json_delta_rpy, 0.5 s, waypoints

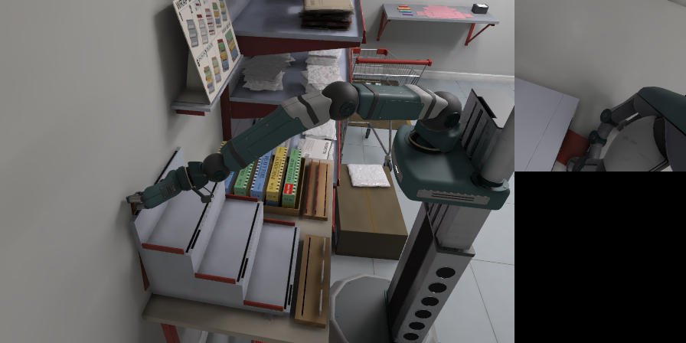R 856 375 1217, 91 -16 -38, 25 95 19, 1, tips 27 26 124, 20 39 112, 7 44 74. Base. Camera 406 985 1845, 15 -77 -62, -98 -18 -1

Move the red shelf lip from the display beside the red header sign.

{"arm": {"position": {"x": 4.5, "y": -20.7, "z": -6.6}, "rotation": {"roll": -6.2, "pitch": -0.1, "yaw": 0.1}, "grip": 0.00, "thumb": {"thumb_x": -9.9, "thumb_y": 0.3, "thumb_z": 0.6}, "index": {"index_x": -0.1, "index_y": 0.0, "index_z": 0.0}, "middle": {"middle_x": 0.0, "middle_y": 0.0, "middle_z": 0.1}}, "base": {"forward": -0.1, "left": 0.0, "turn_left": 0.0}}
